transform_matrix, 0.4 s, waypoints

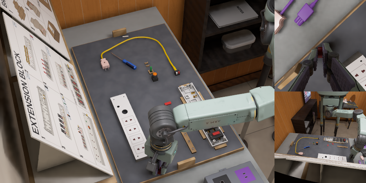R 754 291 37, 0 0 -100, 75 -66 0, 9. Base. Camera 972 861 1124, -17 -63 -76, -96 28 -2
matrix: 0.661 0.750 -0.005 0.754 0.750 -0.661 0.000 0.291 -0.003 -0.004 -1.000 0.037; gripper: 0.009
base: 0.000 0.000 0.000

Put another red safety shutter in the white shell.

matrix: 0.681 0.732 -0.005 0.747 0.732 -0.681 0.000 0.287 -0.004 -0.004 -1.000 0.070; gripper: 0.007
